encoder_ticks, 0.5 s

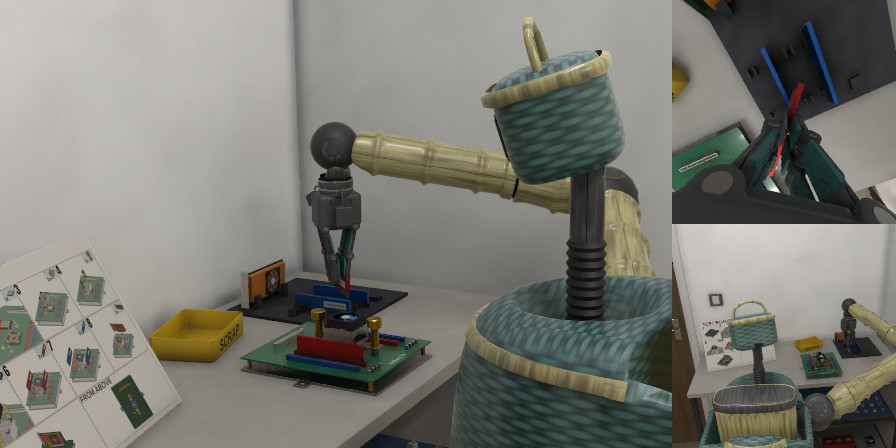R joints 125 65 70 95 -75 -100 -112, 713 -481 101, 0 0 -100, -63 -78 0, 6. Torso joints 405. Base. Camera -400 1155 642, 55 -81 -22, -83 -56 -3
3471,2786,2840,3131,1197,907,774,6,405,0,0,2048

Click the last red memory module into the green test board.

3511,2801,2817,3217,1224,912,1358,0,405,0,0,2048
